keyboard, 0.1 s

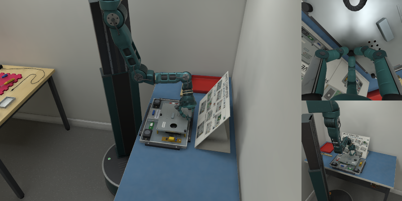R 173 973 1077, -1 100 0, -16 0 99, 16, tips 0 -18 152, 13 8 150, -14 8 151. Base. Camera 1043, -3 62 79, 100 5 0

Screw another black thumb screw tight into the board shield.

> q12 z5 thumb 0 -1 1 index 1 1 1
